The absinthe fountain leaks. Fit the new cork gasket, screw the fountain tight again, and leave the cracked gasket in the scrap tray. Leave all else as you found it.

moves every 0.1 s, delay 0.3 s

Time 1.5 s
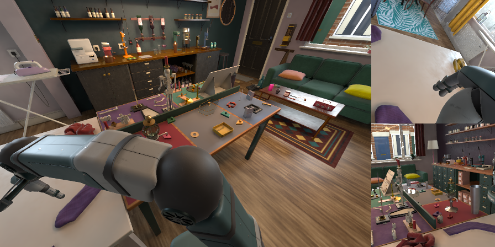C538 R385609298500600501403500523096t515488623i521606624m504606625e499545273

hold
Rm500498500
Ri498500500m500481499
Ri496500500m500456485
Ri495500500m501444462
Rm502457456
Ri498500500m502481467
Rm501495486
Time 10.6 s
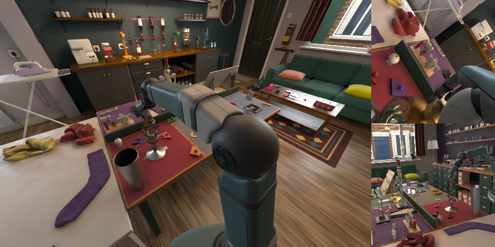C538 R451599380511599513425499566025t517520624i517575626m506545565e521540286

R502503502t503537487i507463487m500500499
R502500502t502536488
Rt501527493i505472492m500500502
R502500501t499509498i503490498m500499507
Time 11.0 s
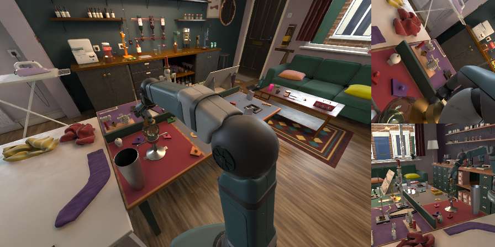C538 R451599380511599513425500566025t516520624i513575625m506545564e521540286

Rt498496500i502503500m500499509
Rt498493500i501505500m500500506
Rt497492500i500506500m500500505
Rt498493500i500506500
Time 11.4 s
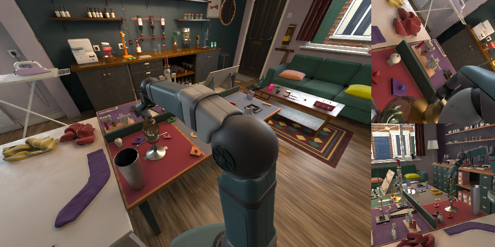C538 R451599380511599513425500566025t517520624i515575625m506544568e521540285

Rt499497500
R500501501500501500500t500501500i500500501m500500502
R500501502497505503500i500498500
R501500503495511506500m500501502
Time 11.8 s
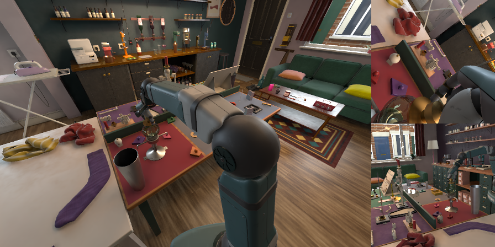C538 R451599380511598513425500566035t515512624i515581625m506543573e521540285

R501500503493514507500m500501502
R501500503493514507500
R501500503495511506500m500500502
R500500502497507504500
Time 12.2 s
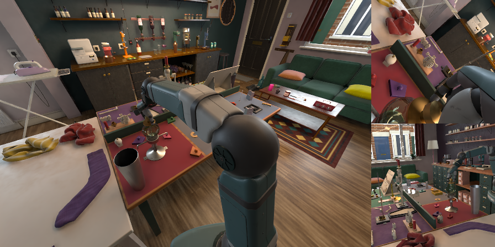C538 R451598380508599509430499571033t515513624i515580625m506543574e522540286

R500500500498504502500
R500500500
R500500500500500500500
hold
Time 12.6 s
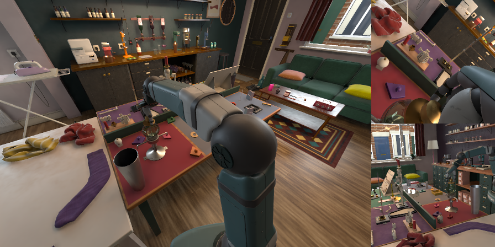C538 R451598381500600500443500582033t515514624i515580625m506543575e521541286

Rm499500500
R499503503m499500499
R499505507
R504505515500502500500m500500499
R510505522500504500500
R505505527m501500500
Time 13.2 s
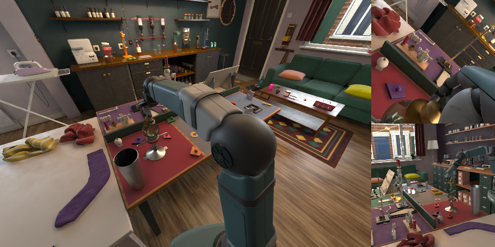C538 R451599381500600500443500582033t515514624i515580625m506543575e521541287

R495505527501502500500t500507500
R483504522501500501500t502509500
R475503513501498501500t506511500
R472503500501496501500t510510501
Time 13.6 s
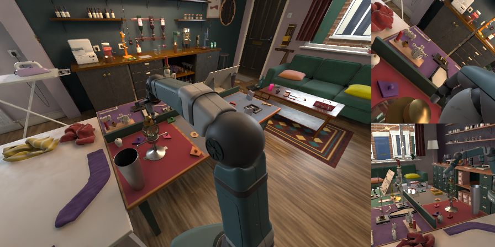C538 R453599389500600500446501584039t513507624i515580625m506543574e519543292

R474503487500495500500t512505501
R484503477500496500500t511499501
R495502473500497501500t507495501
R508501474t504491501
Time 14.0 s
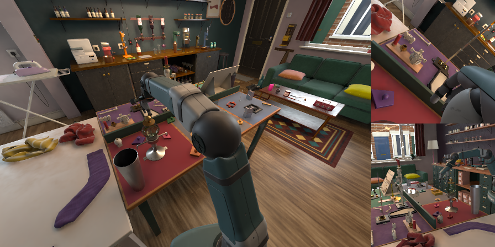C538 R445599394500600500444500583026t510520623i515580625m506544574e513547298

R518502479t500487502
R525502490500503500500t495485502
R528502502500504500500t493484502
R525503514500505500500t490489501
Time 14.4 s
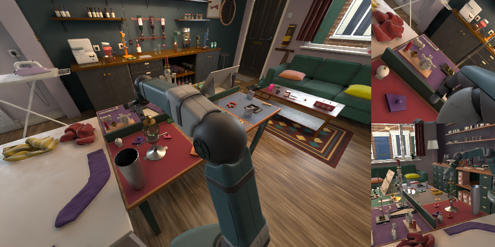C538 R442599385500600500440500580021t525525623i515580625m506544574e515544293

R519505523500505500500t489496500
R506505527t489502500
R495505527t488507499
R484504522501499500500t491511499
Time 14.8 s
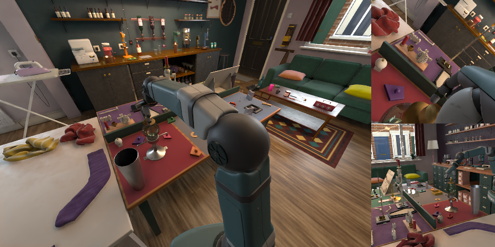C538 R451599384500600500444500583041t525505625i515580625m506544574e520541289

R477504514501498500500t497516500
R473503501501496501500t504515501
R474502488501495501500t507511501
R483502477501496501500t512504501
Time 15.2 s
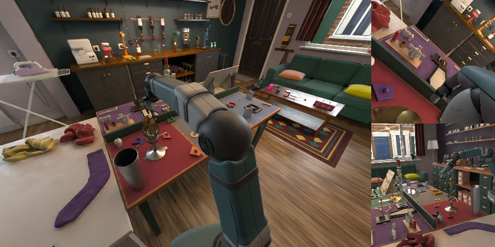C538 R450599393500600499446501584043t506503623i515580625m506544574e516545297

R494502472500497501500t512498501
R508502474t509492502
R519502479500501500500t506486502
R527503489500503500500t500481503
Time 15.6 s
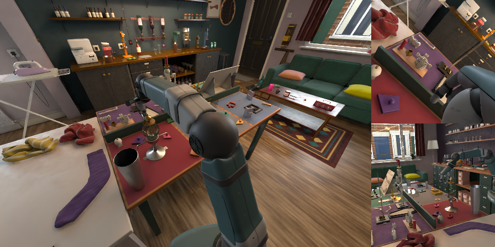C538 R441599390500600500441500581021t508525622i515580625m506544574e513546297

R530503501500504500500t493478503
R526504515500505500500t488484501
R518506523500505499500t487492500
R507506527500503499500t489498500
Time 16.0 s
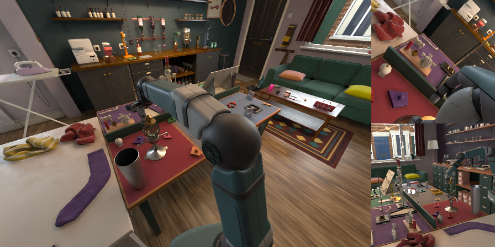C538 R446599382499600500442499581026t529521623i515580625m506544574e519542290

R496505527t490502500
R484505522501499500500t493507500
R476504513501497501500t497511500
R473503500501496501500t504513501
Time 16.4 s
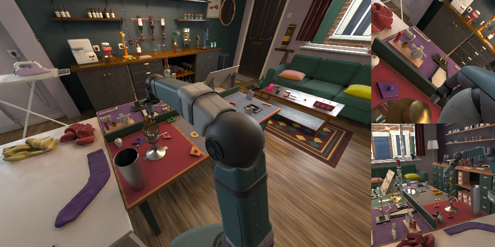C538 R453599389500600499447500585044t517502624i515580625m506544574e519543292

R474502488501495501500t509512501
R482503477501496501500t513507502
R493504471500497501500t512499502
R509503473t511492502
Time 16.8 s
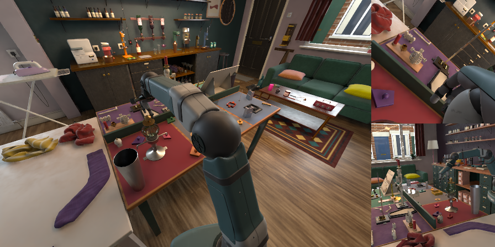C538 R445599394501600500444501583035t500511622i515580625m506544574e513547299

R520503479500501501500t509486502
R527504490500503500500t503479503
R530504501500504500500t495478502
R526504515500505500500t490484501
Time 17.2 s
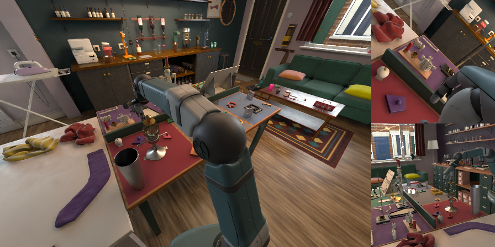C538 R441599385500600500440500580016t518531622i515580625m506544574e515544293

R519506523500505499500t489491500
R507506527500503499500t491497500
R496505527t490502500
R484505522501499500500t491508500
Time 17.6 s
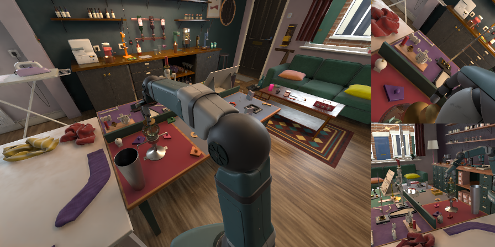C538 R450598383499600500444499583037t527510624i515580625m506544574e520541289

R475504515501498501500t496512500
R472504501501496501500t504514501
R474503488501496501500t510513502
R483503476501496501500t517507502
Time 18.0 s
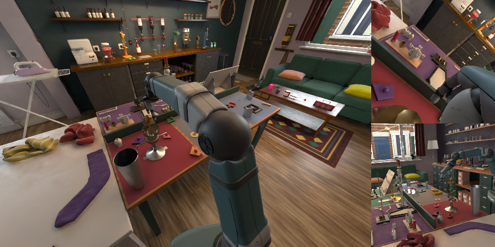C538 R451598393501600499446501584047t511500624i515580625m506544574e516545297

R494504471500497501500t516499502
R508504473500499501500t511492502
R519504480500501501500t507487502
R526503490500503500500t501482502
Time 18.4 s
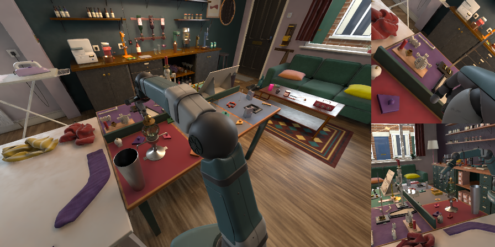C538 R441598390501600500441500580022t508524623i515580625m506544574e513547297

R529501502500504500500t495484501
R525502514500505500500t494490500
R517503522500505500500t493495500
R506503526500503500500t492500500
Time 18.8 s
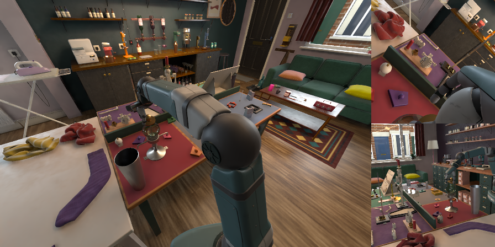C538 R446599382500600500441500581030t527517624i515580625m506544574e519542290

R496503527t492504500
R484503521t494508500
R476502513501498500500t499510500
R473502500501496500500t506511501
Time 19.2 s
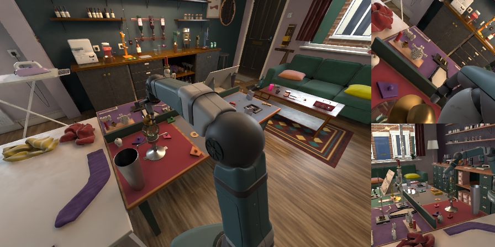C538 R453599388500600500446500584042t520504624i515580625m506544574e519543292

R474502488500495500500t510508501
R483503477500496501500t511502502
R495503472500497501500t511496502
R510503474500499501500t509491502
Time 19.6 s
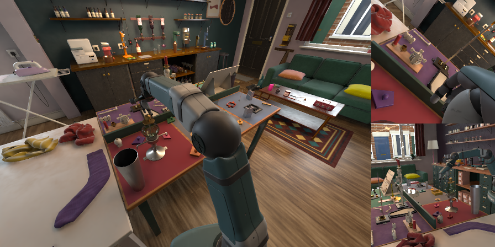C538 R445599394501600500443500582031t504516623i515580625m506544574e513547298

R519503480500501501500t506484502
R526503490500503500500t499480502
R529503500500504500500t494480501
R521500502t489486500
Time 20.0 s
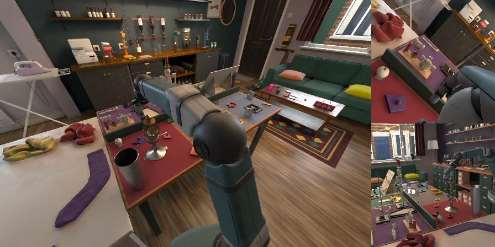C538 R441599386500600500440500580018t518529623i515580625m506544574e515544293

R511499499t487494500
R503498497t490498500
Rt494505500
Rt498508500
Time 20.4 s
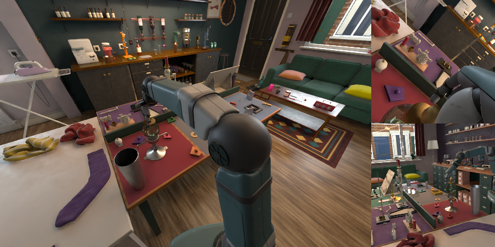C538 R450598382499600500443499582038t527509624i515580625m506544574e521541288

R500500500t500508500
hold
R500499500499504503500
R501499500499509507500
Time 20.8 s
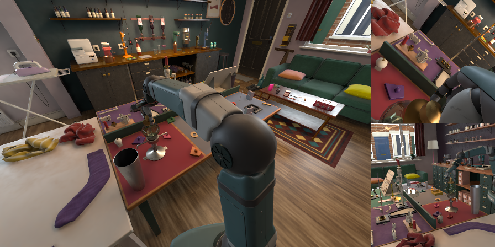C538 R451598381500600500443499582038t514509624i515580625m506544575e521541287

R503499500499512510500
R503499499499513511500
R503499500499513512500
R503498500499513513500
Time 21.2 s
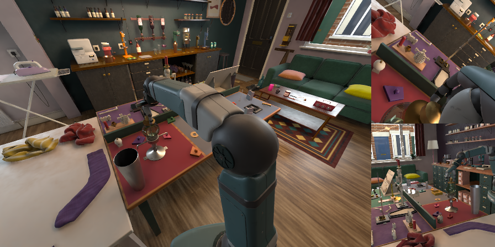C538 R451597381495600500448498586033t515513624i515580625m506544575e522540286

R503498499499513513500
R503499499498513513500
R503500500498512513500
R503499500498512513500
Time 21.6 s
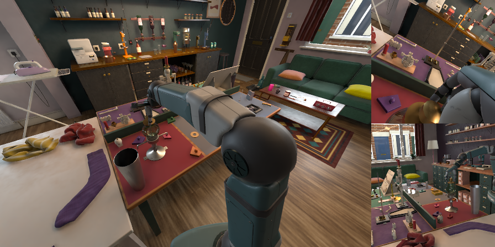C538 R452597381478597501467492594033t515513624i515580625m506544575e525539282

R502499499498511513500
R502499499498511514500
R503500499498511514500
R503499499498511514500
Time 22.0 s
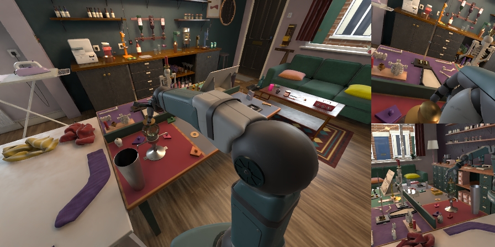C538 R452596381460591504486490599033t515513624i515580625m506544575e528538278

R503499499498510515500
R502500499498510515500t500504500i500494500
R502500499498509514500t500511500i500488500
R502500499498508513500i500488500
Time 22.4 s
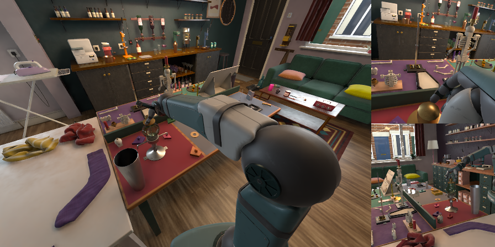C538 R452595381443582509505492600033t515513624i515580625m506544575e530537274

R502500500498506510500t500510500i500489500
R502500500498504507500t500510500i500496500
Rt500499500i500499500
Rt501503499i501495499m500500498
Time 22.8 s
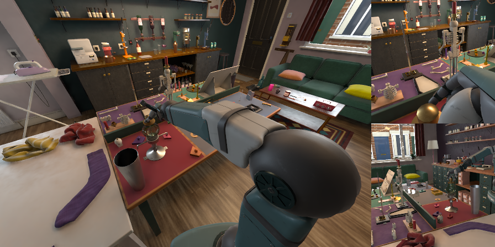C538 R452595380429569516519497598020t515521624i515570625m506544574e532536272

R500500500500500500500t501507498i501490497m500500497
R500500500t501510498i501489497m500500497
Rt501512497i501487497m500500497
Ri501488497m500500497
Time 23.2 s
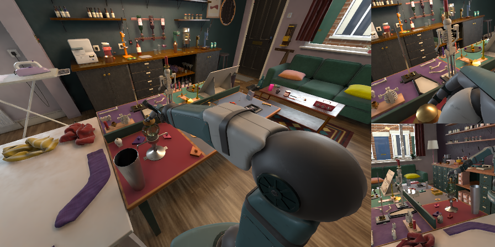C538 R453595380425564518523500597017t515523624i516568626m506544574e532536271

Rm500500497
R500498500m500500497
R500497500
R501495500m500500497
R501495499
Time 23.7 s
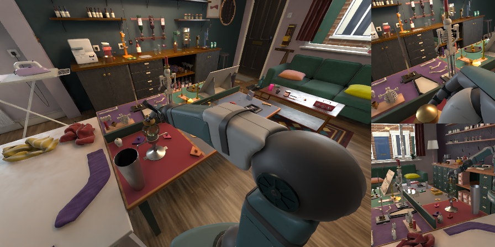C538 R453595380425564518523500597016t515524624i515566625m507544569e532536271

R500496499m500500497
hold
R500499500
Ri502488497m500501498
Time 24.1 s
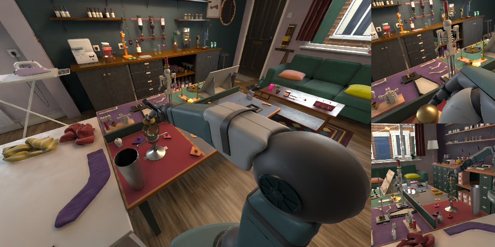C538 R453593380425564518523500597016t515524624i515566625m507544566e532536271

R501498500
R501489500
R503481502
R509480507500502500500
R517487513500504500500
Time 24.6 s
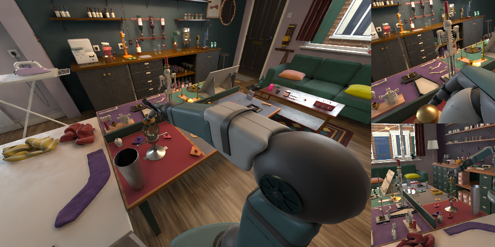C538 R453593380425564518523500597016t515524624i515566625m507545563e533536271

R526500521500507500500
R534514527500508500500
R537524530500509500500
R538528530500509500500
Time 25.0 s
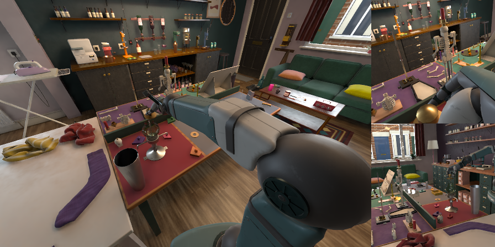C538 R456586383426564520526500597016t515524624i515566625m507545563e533536270

R537532529500509500500
R535537527501508500500
R530543523501507500500
R526547519500506500500
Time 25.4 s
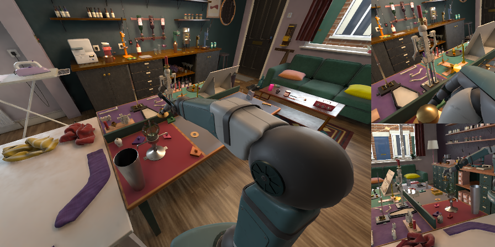C538 R471594395429565529538500593016t515524624i515566625m507545563e532537275

R520551515500505500500
R515553512500503500500
R510555507500502500500
R507555503
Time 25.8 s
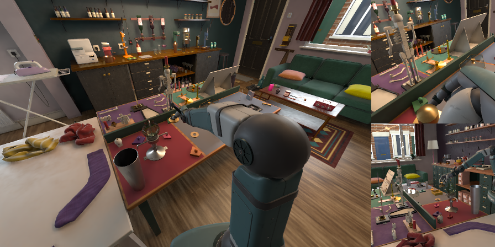C538 R483612405432564536547500588016t514524624i515566625m507545563e530539286

R504555501
R502553500
R501544500
R501532500500500500500
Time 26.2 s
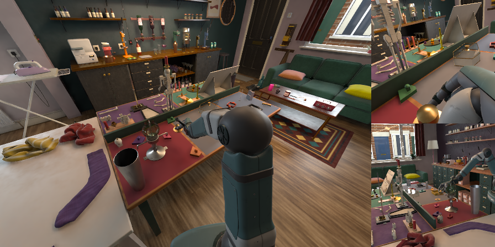C538 R487635409434564538550500587016t514524624i515566625m507545563e527545300

R501521500
R500514500
R500506500
hold
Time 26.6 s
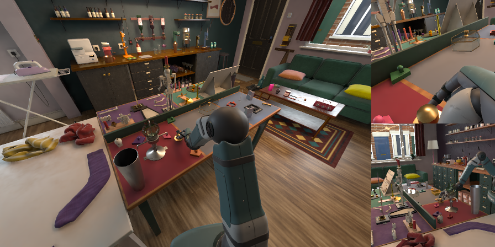C538 R487654409434564538550500586016t514524624i515566625m507545563e524552312

hold
hold
Rt500506499i501494499
Rt500501500i500501500
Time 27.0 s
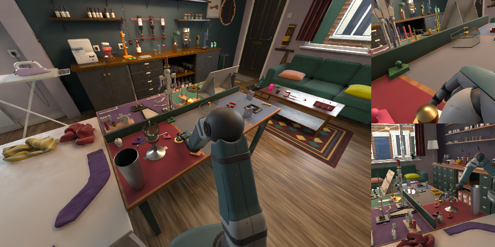C538 R487657409434564539550500586016t515524624i515566625m507545563e523554315

R500500500t500498500i500502500
Rt500496500i500504500
Rt500489500i500512500m500499503
Rt500489500i500513500m500499507
Rt500494500i500509500m500499509
Ri500503500
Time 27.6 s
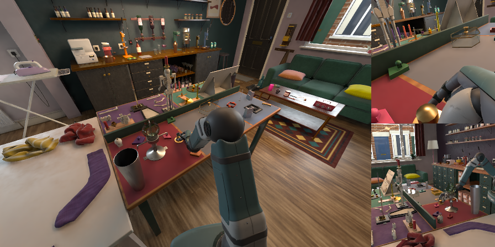C538 R487657409434564539550500586021t515521624i515570625m507545563e523554314

R500498500t500501500m499500505
R500489500
R500479499
R500465499m500500501
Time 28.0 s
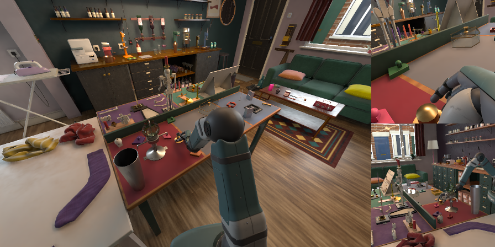C538 R487657409434564538550500586034t515513624i515581626m507543572e523554314

R500454500
R498447498
R495445495500499500500
R491447490500498500500
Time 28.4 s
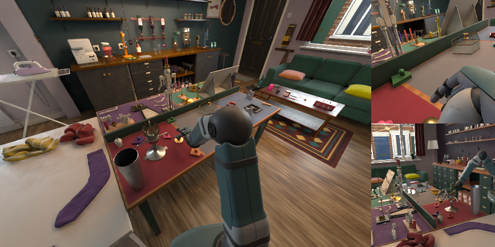C538 R487647409434564539550500586033t515514624i515580626m506543574e525550309

R487449486500497500500t500494500i500506500
R482452481500495500500t500488500i500511500
R478456476500494500500
R474461471500493500500
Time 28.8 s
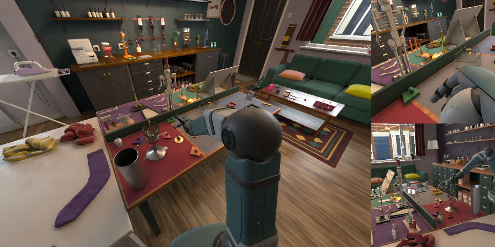C538 R485624406433564537548500587033t515513624i515581626m506543574e528542294

R470466468500492500500
R468470466500491500500i500501500
R467474465500491500500
R467483469499491500500
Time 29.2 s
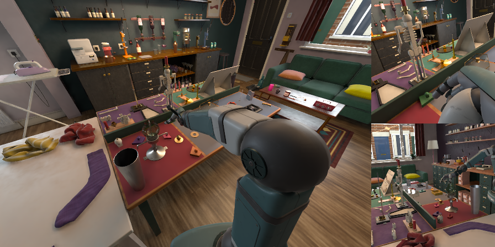C538 R476606395430564532541500591050t515502624i515591626m506543574e531537279

R468494477499492500500
R471506488500494500500
R476515495500495500500t500507500i500495500
R482517500t500513500i500489500
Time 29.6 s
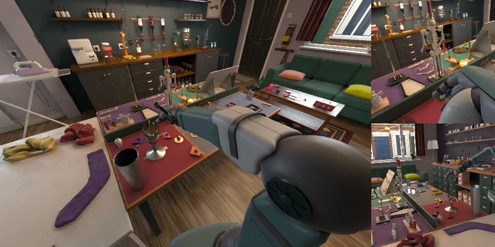C538 R463597382427565522529500596051t515501624i515592626m506543574e534536269

R487515501500498501500t500513500
R493508501t500512500i500490500
R498503500t500502500i500499500
Rt500507499i500493499m500500498
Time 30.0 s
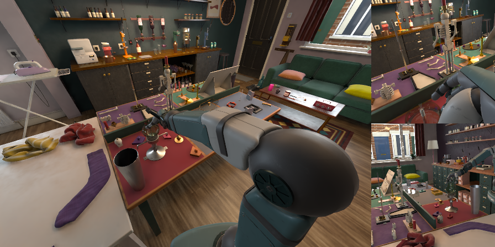C538 R454602380426565518523500597039t515510624i515585626m506543574e532537272

Rt501515498i501485498m500500497
Rt501519497i502480497m500500497
Rm500500497
R500499500t501522496i502478496m500500497
R500493500m500500497
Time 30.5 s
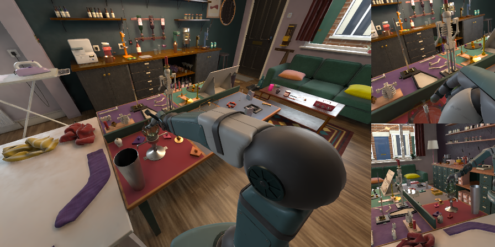C538 R453604380425564518523500597032t515515624i515580625m506543572e530537274

R500484500m500500497
R501474500t502522496m500500497
R501465500
R500455500m500500497
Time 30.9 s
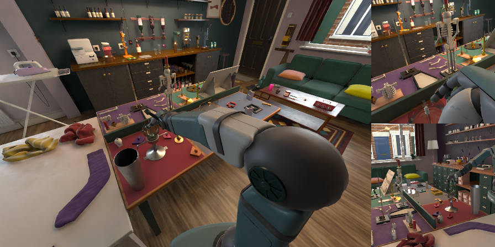C538 R453602380425564518523500597031t514515624i515580625m506543568e531537274

R500447500
R500447502
R500453506500501500500m500501498
R500471515
